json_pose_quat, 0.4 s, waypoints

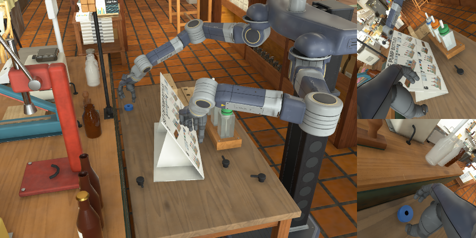R 656 -415 55, 0 0 -100, 65 -76 0, 61, tips 15 9 124, 24 84 125, 7 85 125, -10 40 66, -21 39 59. L 460 224 225, 0 0 -100, -7 100 0, 60, tips 15 -9 125, 24 -84 126, 7 -84 126, -10 -40 66, -21 -39 60. Base. Camera 702 1144 861, -16 -84 -52, -98 20 -2
{"right": {"position": [0.656, -0.415, 0.055], "rotation": [0.000, 0.938, 0.346, -0.003], "gripper": 0.061, "thumb": [0.015, 0.009, 0.124], "index": [0.024, 0.084, 0.125], "middle": [0.007, 0.085, 0.125], "ring": [-0.010, 0.040, 0.066], "little": [-0.021, 0.039, 0.059]}, "left": {"position": [0.460, 0.224, 0.225], "rotation": [0.000, 0.038, -0.999, 0.000], "gripper": 0.060, "thumb": [0.015, -0.009, 0.125], "index": [0.024, -0.084, 0.126], "middle": [0.007, -0.084, 0.126], "ring": [-0.010, -0.040, 0.066], "little": [-0.021, -0.039, 0.060]}, "base": [0.000, 0.000, 0.000]}

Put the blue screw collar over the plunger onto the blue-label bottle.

{"right": {"position": [0.657, -0.414, 0.009], "rotation": [0.001, 0.938, 0.347, -0.002], "index": [0.024, 0.085, 0.125], "ring": [-0.010, 0.040, 0.065], "little": [-0.021, 0.039, 0.060]}, "left": {"position": [0.459, 0.224, 0.225], "thumb": [0.016, -0.009, 0.125], "little": [-0.021, -0.040, 0.059]}}
